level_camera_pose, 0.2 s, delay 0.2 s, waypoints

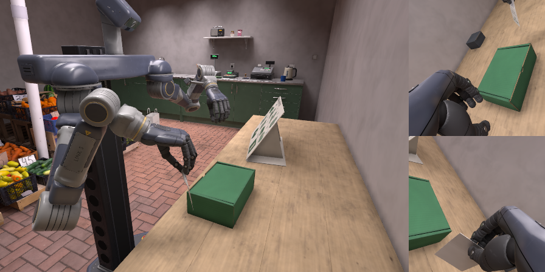R -51 269 505, 30 95 2, 92 -29 25, 0, tips 15 41 123, 21 53 125, 4 53 125, -12 50 121, -28 49 110. L 49 262 924, 7 98 -17, -36 18 91, 30, tips 15 -24 124, 21 -70 125, 4 -69 125, -13 -70 122, -28 -72 110. Base. Camera 503, 0 34 94, 100 -1 0
R487567376530595502592471525000t500500500i500500500m500500500r500500500l500500500 L512566481507598483464518591030t500500500i500500500m500500500r500500500l500500500 B500500500

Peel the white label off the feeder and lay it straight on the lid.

R473565389516599506592483536000t501507498i499496498m500497499 Li500501500
